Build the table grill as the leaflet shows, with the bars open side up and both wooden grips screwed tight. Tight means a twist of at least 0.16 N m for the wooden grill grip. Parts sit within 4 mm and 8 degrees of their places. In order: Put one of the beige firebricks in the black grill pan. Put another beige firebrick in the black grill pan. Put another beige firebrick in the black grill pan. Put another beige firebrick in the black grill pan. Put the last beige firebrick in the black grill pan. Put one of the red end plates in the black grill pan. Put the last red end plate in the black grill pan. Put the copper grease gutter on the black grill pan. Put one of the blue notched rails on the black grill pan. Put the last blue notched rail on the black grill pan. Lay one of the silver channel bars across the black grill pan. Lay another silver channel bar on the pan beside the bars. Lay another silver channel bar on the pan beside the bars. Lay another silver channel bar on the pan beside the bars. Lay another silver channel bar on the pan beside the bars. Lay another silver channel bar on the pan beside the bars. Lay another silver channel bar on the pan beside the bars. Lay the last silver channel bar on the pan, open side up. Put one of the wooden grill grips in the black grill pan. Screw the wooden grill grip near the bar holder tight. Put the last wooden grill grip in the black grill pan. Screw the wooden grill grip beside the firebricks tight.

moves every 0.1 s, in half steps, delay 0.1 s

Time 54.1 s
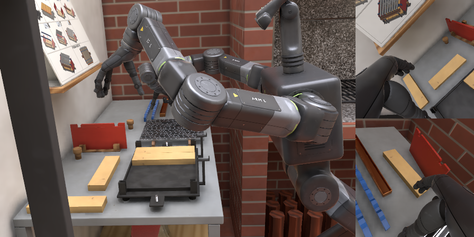C518 R474616659484595526589503545092t515493625i524601625m506600626r490541566l478539560e535561631 L453558495505600503596496471096t515512623i521394624m504394625r487393622l472396602e505549425

R506506520503514499500
hold
hold
hold
hold
hold
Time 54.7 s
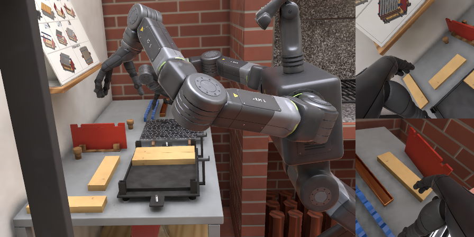C518 R474618662486595528592502539092t515493625i524601625m506600626r490541566l478539560e534562630 L453558494505600503596496471096t515512623i521394624m504394625r487393622l472396602e505549425

hold
Re500508500
Re501520503
Re502526504
Re501526503
hold
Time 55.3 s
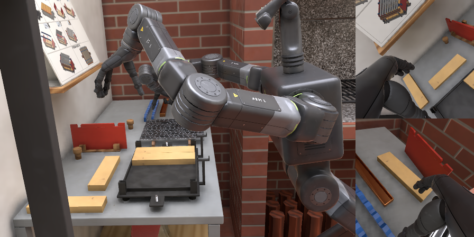C518 R474618662486595527592502539092t515493625i524601625m506600626r490541566l478539560e534565631 L453558494505600503596496471096t515512623i521394624m504394625r487393622l472396602e505549425

hold
hold
R512498510502504501500
R526502523502512501500
R546506548502522501500
R561510564503530499500
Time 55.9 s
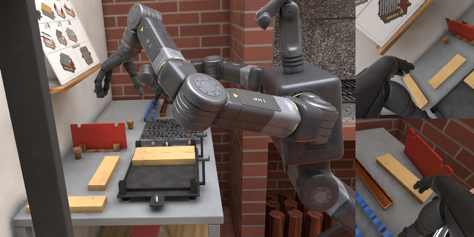C518 R477618666488595529594502535092t515493625i524601625m506600626r490541566l478539560e536568633 L453558494505600503596496471096t515512623i521394624m504394625r487393622l472396602e505549425

R575514580506536499500
R577518584506538499500
R566522572503534499500
R550522553503526499500
R530520528503514499500
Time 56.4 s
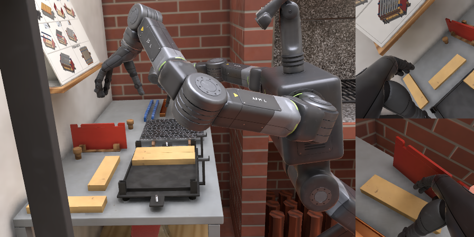C518 R494623685497594533600501506092t515493625i524601625m506600626r490541566l478539560e540572635 L453558495505600503596496471096t515512623i521394624m504394625r487393622l472396602e505549425

R514514511503506499500
hold
R503500499
hold
hold
hold
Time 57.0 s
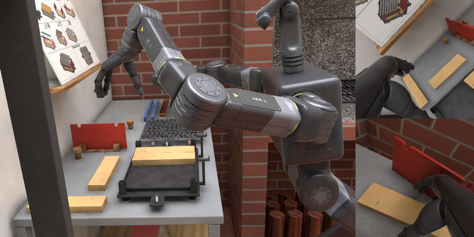C518 R497626688500594535600500501092t515493625i524601625m506600626r490541566l478539560e539573635 L453558494505600503596496471096t515512623i521394624m504394625r487393622l472396602e505549425

R502496497
R502498497t500502500i500497500m500498500
R502506497t500507500i500491500m500493500
R504518498t500511500i500488500m500489500
R503524499t500510500i500488500m500489500
R503524499t500510500i500488500m500488500
R501514498499502502500t500510500i500488500m500488500
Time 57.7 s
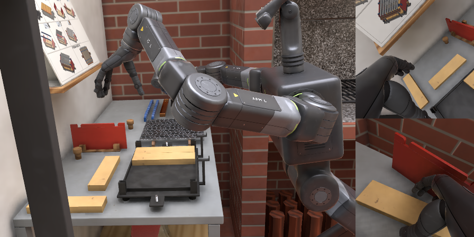C518 R497630688500594535600500501070t515503625i524588625m506590626r490541566l478539560e539575635 L453558494505600503596496471096t515512623i521394624m504394625r487393622l472396602e505549425

Rt500510500i500488500m500488500
Rt500509500i500501500m500498500
R500498496500498500500t500503500i499498500m500497499
Rt501517497i499491498m500491497r500500498l501500498
Rt502528494i498483497m499484495r500500497
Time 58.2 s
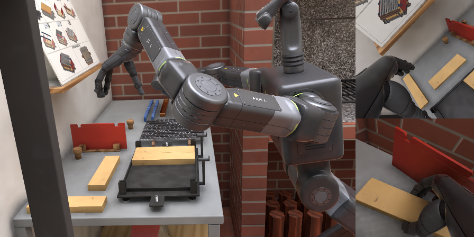C518 R497632688499594534600500501053t515512625i524580626m506580626r490541566l478539560e539576634 L453558495505600503596496471096t515512623i521394624m504394625r487393622l472396602e505549425

Rt502532492i498482497m499482495l501500497
Rt502534491i498480496m499480495r500500497
Rr500500497l501500497
Rr500500497
Rr500500497l500500498
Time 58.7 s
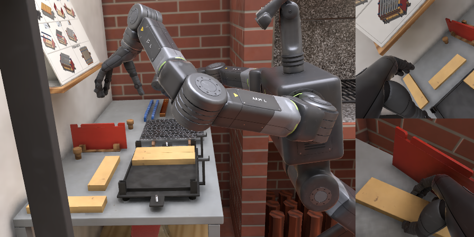C518 R497632688500594534600500501050t516513624i524578625m506578625r490540561l480539555e539576634 L453558495505600503596496471096t515512623i521394624m504394625r487393622l472396602e505549425

Rt501534491r500500497l500500498
hold
Rr500501498l500501498
hold
R500492496
R497484493m500481495r499501499l500501499
R484472488500502500500
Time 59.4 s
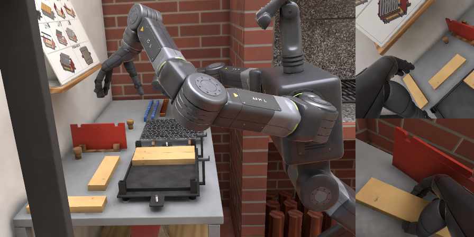C518 R497632688500594534600500501050t515513624i523578625m506578625r491541557l479540552e539576634 L453558495505600503596496471096t515512623i521394624m504394625r487393622l472396602e505549425

R467460477
R446448459r500501499l500501499
R427442440
R424444429502494501500
R439452424501482503500
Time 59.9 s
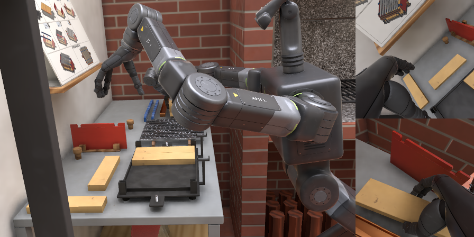C518 R486624681500594534600500500050t514513624i524578625m507578626r490542556l478542551e528573626 L453558495505600503596496472096t515512623i521394624m504394625r487393622l472396602e505549425

R458454428501476503500e510464511
R469452426501468503500t504535491r500501500e525452520
R473452415499458502500e529446521
R477450405498450503500e534448524
R476444392498442503500e532452518
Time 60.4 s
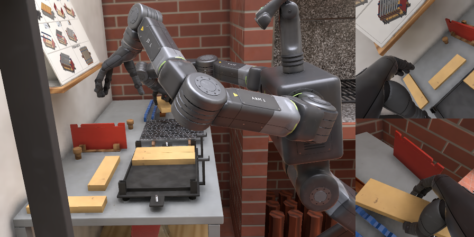C518 R473613663491594533597502523050t514513624i524577625m507578626r490543556l478542551e529564626 L453557495505600503596496471096t515512623i521394624m504394625r487393622l472396602e505549425

R473436386498436503500e522446507
R470434379496432502500e513446494
R471434380496432502500e506450490
R469436381496434502500t505535491e503448483
R469434381495432504500e498452480
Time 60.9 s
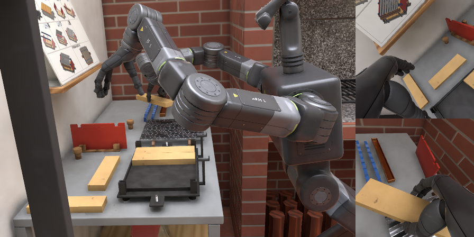C518 R465600634473594521571505570050t514513624i524578625m507578626r490543556l478542551e535551628 L453558494505600503596496472096t515512623i521394624m504394625r487393622l472396602e505549425

R467432380493432503500e496454476
R468434383494434501500e492466476
R466432382494432501500e487470473
R471438385496432502500e490472475
R479446390494430501500e496474481
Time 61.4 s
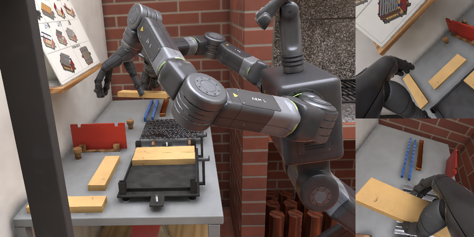C518 R456585605465594499521509597050t515513624i524578625m507578626r490543556l478542551e533541622 L453558494505600503596496471096t515512623i521394624m504394625r487393622l472396602e505549425

R490456399496430500500
R504470411496430500500
R515482420496430500500
R524492425494428498500
R526494429494428498500
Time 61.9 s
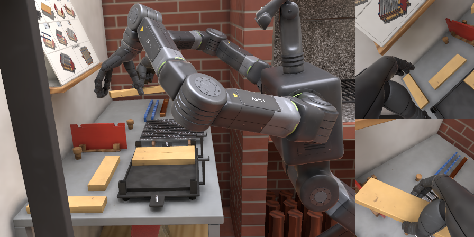C518 R455576577475594475457513589050t515513624i524578625m507578626r490543556l478542551e535539622 L453558494505600503596496471096t515512623i521394624m504394625r487393622l472396602e505549425

R527496427495428497500
R527496427495428497500
R526506429496428495500
R522514431496426495500
R519524436496428495500e484528499
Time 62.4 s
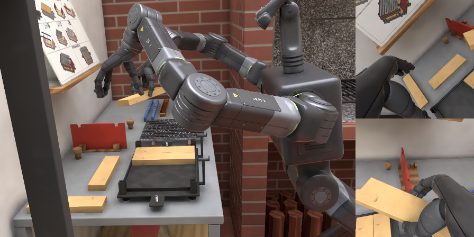C518 R462577561496593463416517552050t515513624i524578625m507578626r490543556l478542551e535543625 L453558494505600503596496471096t515512623i521394624m504394625r487393622l472396602e505549425

R515532439498428496500e478528493
R515538439498428496500e474528488
R516542437499428494500
R516542437499428494500
R514540436500426496500
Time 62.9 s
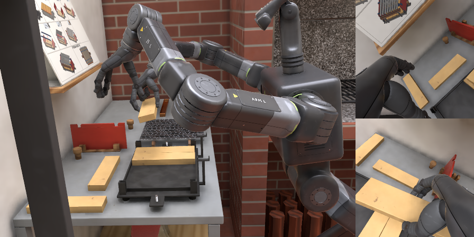C518 R466586546522592468403521493050t515513624i524578625m507578626r490543556l478542551e530550623 L453558494505600503596496472096t515512623i521394624m504394625r487393622l472396602e505549426

R516542437500426496500
R517542435500426496500
R517542435502428497500e449532439
R517540435502428497500e449528430
R519540436503428499500e451528424
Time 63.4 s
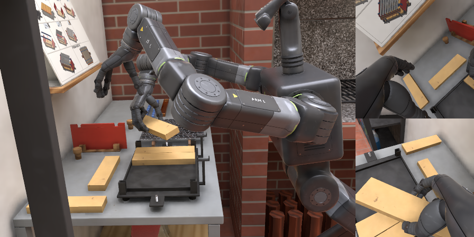C518 R471598531540591489427525437050t515513624i524578625m507578626r490543556l478542551e517559612 L453558494505600503596496471096t515512623i521394624m504394625r487393622l472396602e505549426

R520542435504428498500e453532416
R519542436504430498500e458528410
R518542441504434498500e465526409
R518540452503444499500e474524425
R515538465502458501500e481522441
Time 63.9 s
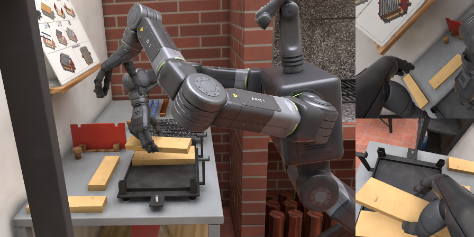C518 R475609516540590517476529407050t515513624i524578625m507578626r490543556l478542551e507566591 L453558494505600503596496471096t515512623i521394624m504394625r487393622l472396602e505549425

R510528480502476501500t503535491i499482497m499482494e490518463
R505518492500488500500e496512481
hold
hold
hold
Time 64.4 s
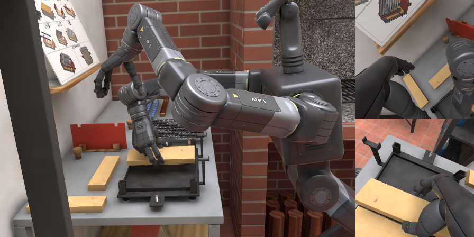C518 R477617511536589526496530405050t515513624i524578626m506578626r490543556l478542551e504570583 L453558494505600503596496471096t515512623i521394624m504394625r487393622l472396602e505549425

R502494501
hold
hold
R502496504
hold
hold
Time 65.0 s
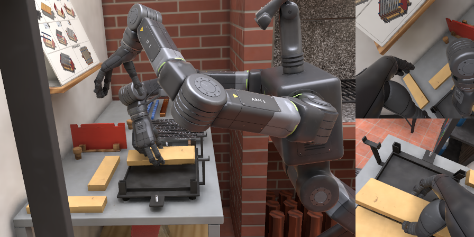C518 R476617511536590526496530405050t515513624i524578626m506578626r490543556l478542551e504570584 L453558494505600503596496471096t515512623i521394624m504394625r487393622l472396602e505549425

hold
R504500500
R504506500
R505514503502502501500
R505518503
R503518502
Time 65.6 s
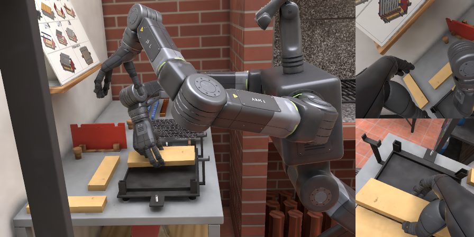C518 R477619512536589526496530405050t515513624i524578626m506578626r490543556l478542551e504571584 L453558494505600503596496471096t515512623i521394624m504394625r487393622l472396602e505549425

R503518499
R502514501
R503508502
R502502501
hold
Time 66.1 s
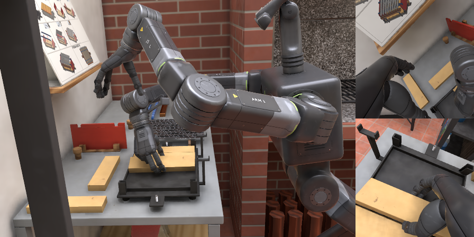C518 R477624512536589527495530405050t515513624i524578626m506578626r490543556l478542551e504574585 L453558494505600503596496471096t515512623i521394624m504394625r487393622l472396602e505549425

hold
hold
R503498502t501518498i499491499m499490498
Rt500501500i500499500m500499500
Rt500499500i500501500m500501500
R502498501500500500500t500499500i500502500m500502500
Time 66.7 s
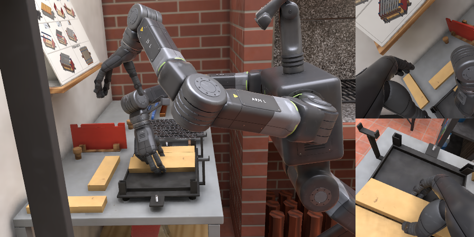C518 R477624512536590526495530405052t515511625i524578626m506578626r490543556l478542551e505574585 L453558494505600503596496471096t515512623i521394624m504394625r487393622l472396602e505549425

Rt501500500i500503500m500503500
Rt500498500i500503500m500503500
Rt500494500i500508500m500510500r500498503l500499503
Rm500512500r500499503
Rt500497500m500512500r500498506l501498506
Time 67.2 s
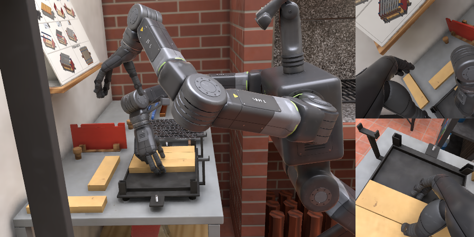C518 R477624512536590526495530405058t515508624i524583626m506581625r490543557l478542551e505574585 L453558494505600503596496471096t515512623i521394624m504394625r487393622l472396602e505549425

Rm500510500r500499504l500499503
R502500504t500501500m500509501
R503502507m500508501r500500502l500500502
R504502509m500508501r500500502
R504502512r500500502
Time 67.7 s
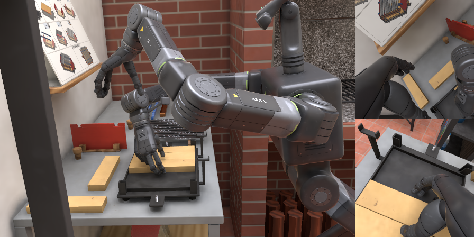C518 R477623512536590526495530405067t515506624i524587626m507588625r490541562l478540556e505574585 L453558494505600503596496471096t515512623i521394624m504394625r487393622l472396602e505549426

R504504512r500500502l501500501
R504504509m500503501l501500501
R503504507m499501501
Rm499499501r500499501l500499501
hold
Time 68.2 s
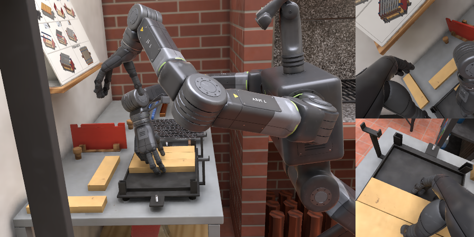C518 R477623514535590525495529404069t515506624i524587626m507593625r490540566l479539559e505574587 L453558494505600503596496471096t515512623i521394624m504394625r487393622l472396602e505549425

Rm499497502
Rm499496502
Rt500501500m499499501
R504502505t500499500i500501500m499497500
R503500502m499497500
R503494502
R503488499m499498500
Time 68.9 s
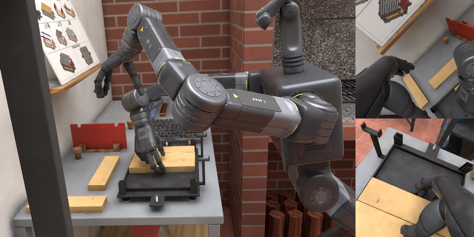C518 R477623514536590526495529405068t515505624i524588626m506589626r490540566l479539559e505574587 L453558494505600503596496471096t515512623i521394624m504394625r487393622l472396602e505549426

R503476499m500499500
R503466499m500500499e499478497
R502460501
R502458501m500501500
R502462501
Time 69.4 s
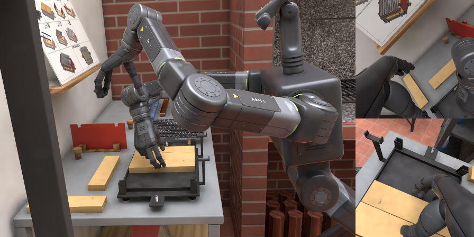C518 R477617514536590526495530405068t515505624i524588626m506588625r490540566l479539559e505570586 L453558494505600503596496471096t515512623i521394624m504394625r487393622l472396602e505549426

R502472501
R502484501
hold
hold
hold
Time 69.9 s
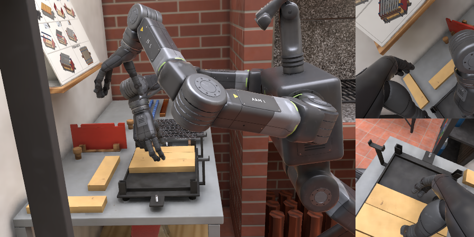C518 R477612514536590526495530405068t515505624i524588626m506589625r490540566l479539559e505568586 L453558494505600503596496471096t515512623i521394624m504394625r487393622l472396602e505549426

B500503502
B501513507
B502526514
B503538521
B503548527
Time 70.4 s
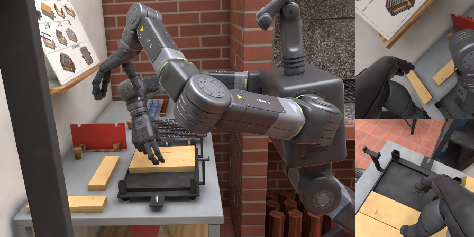C518 R476612504535590527498529404068t515505624i524588626m506589625r490540566l479539559e503568579 L453558484505600502597496474096t515512623i521394624m504394625r487393622l472396602e506549418

B503554530
B503556530
B503555530
B502550527
B502541523
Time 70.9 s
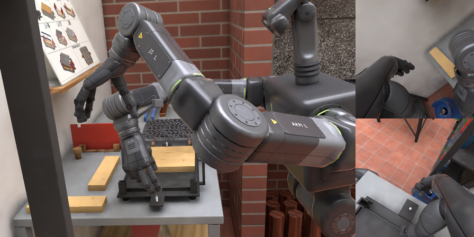C518 R475612460532590531509530405068t515505624i524588626m506589625r490540566l479539559e493568539 L454558437505600504599496485096t515512623i521394624m504394625r487393622l472396602e515549380

B502531518
B501518510
hold
hold
hold
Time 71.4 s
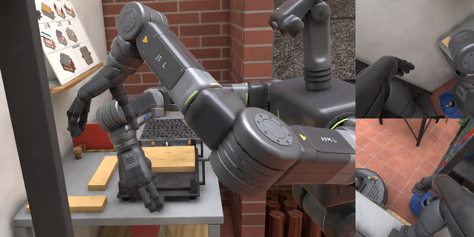C518 R476612444530590533513530406068t515505624i524588626m506589625r490540566l479539559e490568520 L457558420505600504599496490096t515512623i521394624m504394625r487393622l472396602e520549363

hold
hold
hold
hold
hold
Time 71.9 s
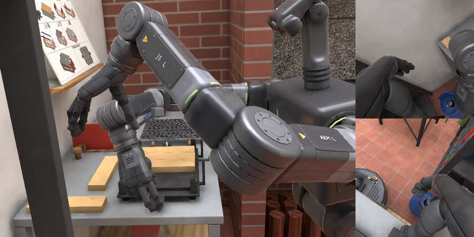C518 R476612444530590533513530405068t515505624i524588626m506589625r490540566l479539559e490568520 L456558420505600504599496490096t515512623i521394624m504394625r487393622l472396602e520549362

R487494509498500503500t500498500i500502500m500502500
R470492514495502508500t500492500i500508500m500508500
R444490526491502518500t500488500i500511500m500512500
R424492535487502525500
R401496544482504532500
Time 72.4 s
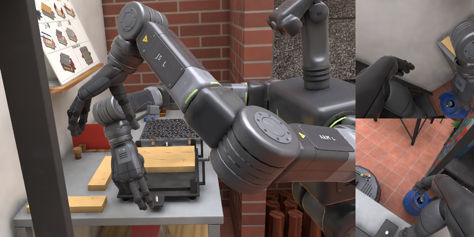C518 R466611448521594527509526404091t515494625i524599626m506600625r490540566l479539559e491568524 L456558420505600504599496490096t515512623i521394624m504394625r487393622l472396602e520549362

R391502549481504533500e503504533
R385508551482504536500e504506531
R383512551484504537500e504512524
R386520549484504537500e501522517
R386524549484504537500e501528513
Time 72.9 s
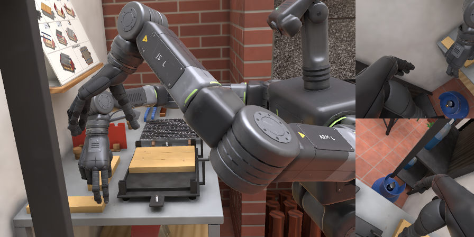C518 R436614459493599512499512401092t515493624i524600626m506601625r490540566l479539559e492570531 L456558420505600504599496490096t515512623i521394624m504394625r487393622l472396602e520549362

R395532547485502535500e502534508
R398536545488502535500e501536498
R418542536489502529500e500536493
R441542526491502522500
R468532513494502513500 L503498499
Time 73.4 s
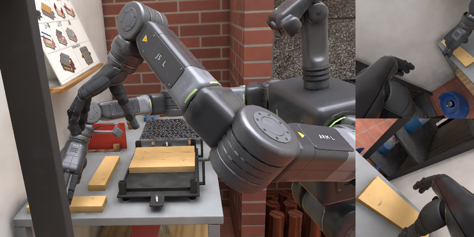C518 R412623469469595502496501400092t515493624i524600626m506601625r490540566l479539559e492579531 L456558420505600504599496490096t515512623i521394624m504394625r487393622l472396602e520549362

R487522506
R498510499501500503500
hold
hold
hold
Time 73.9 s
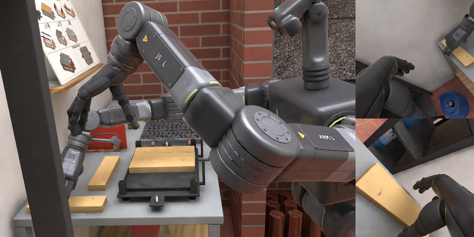C518 R410626470466594502495500400092t515493624i524600626m506601625r490540566l479539559e492581531 L456558420505600504599496490096t515512623i521394624m504394625r487393622l472396602e520549362

hold
hold
R503496499
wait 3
R503508499t500505500i500495500m500495500
R503520499t500510500i500490500m500489500
R503526499t500511500i500489500m500488500
R503524499t500510500i500490500m500488500
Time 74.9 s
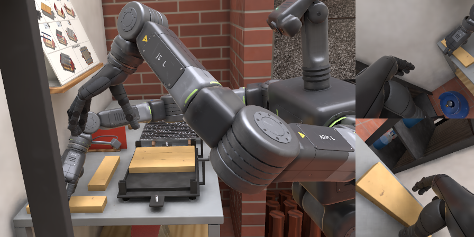C518 R410630469466594502495500400073t515502625i524590626m506591625r490540566l479539559e492582530 L456558420505600504599496490096t515512623i521394624m504394625r487393622l472396602e520549362

R503514499t500510500i500490500m500488500
Rt500510500i500490500m500488500
Rt500509500i500489500m500489500
Rt500498500i500495500m501500500
Rt501505499i499497499m500497498
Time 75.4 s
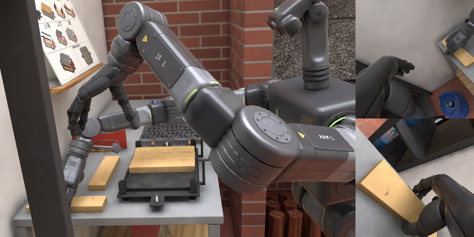C518 R410632469466594502495500400054t515510625i524578626m506579626r490540566l479539559e492583530 L456558420505600504599496490096t515512623i521394624m504394625r487393622l472396602e520549362

Rt501520497i499492498m500491497r500500498l500501498
Rt502533493i498486497m499485496r500500497l501500497
Rt502534493i498484497m500484496r500500497l501501497
Rt503535491i498481496m500481495r500500497l501501497
Rr500500497
Rr500500497l500500498
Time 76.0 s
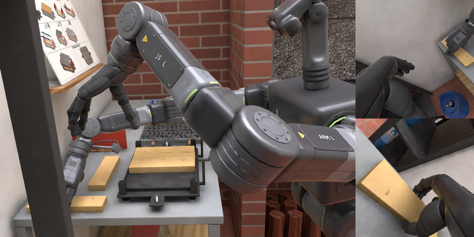C518 R410632469466594502495500400050t515513624i523578625m506578625r490540562l479540556e492584530 L456558420505600504599496490096t515512623i521394624m504394625r487393622l472396602e520549362

Rm499481495r500500497l500500498
hold
Rr500501497l500501498
hold
R504492500
R504484500r499501499l500501499
R506464502
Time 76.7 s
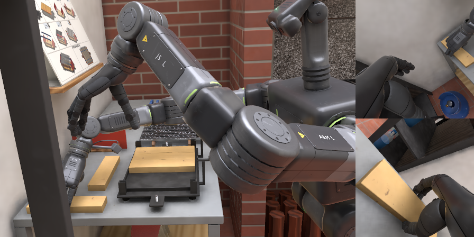C518 R410632469466594502495500400050t515513624i524578625m506578625r491541557l479541552e492583530 L456558420505600504599496490096t515512623i521394624m504394625r487393622l472396602e520549362

R509436501
R521414501t501535491r500502499
R535400505502500501500e505450534
R553404514504500500500e514450553
R573424523507500500500e519458567
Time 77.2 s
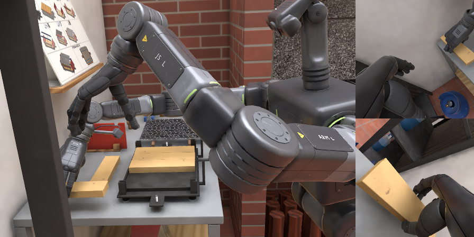C518 R413618470466594502495500400050t516513624i523578625m506578625r490543556l478542551e493577535 L456558420505600504599496490096t515512623i521394624m504394625r487393622l472396602e520549362

R594456531508500498500e530472580
R610478539511500498500e537480585
R622492544514500497500e542484583
R623498545515500498500e547484579
R624500547518500497500t500535491e546484569
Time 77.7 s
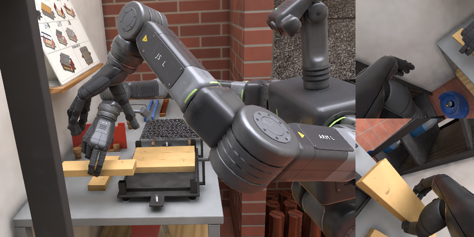C518 R439608479466593511495510401050t516513624i523578625m506578625r490543556l478542551e503568560 L456558420505600504599496490096t515512623i521394624m504394625r487393622l472396602e520549362

R621504548520500498500e546490562
R619510551518500497500e548494559
R612516552517500496500e549496554
R596520546514500497500e543502544
R578526537511500498500e537506535
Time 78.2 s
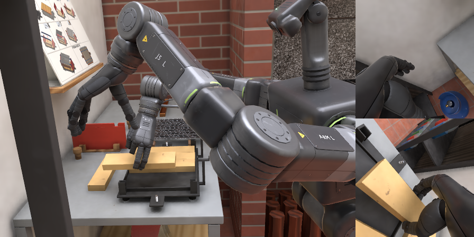C518 R465610491467591523495523403050t515513624i523578625m506578625r490543556l478542551e513567572 L456558420505600504599496490096t515512623i521394624m504394625r487393622l472396602e520549362

R551526525507500500500e526508523
R526520512e512506510
R512512503
R504504500501500498500
hold
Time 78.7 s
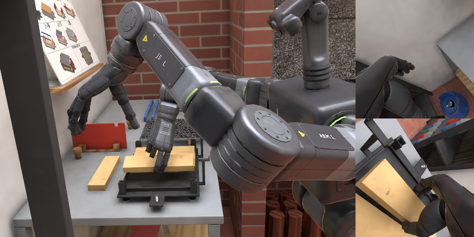C518 R476617497467590528495528404050t515513624i523578625m506578626r490543556l478542551e519568578 L456558421505600504599496490096t515512623i521394624m504394625r487393622l472396602e520549363

hold
hold
R506500499502498501500
R507506500
R510514499502498504500
R508516498
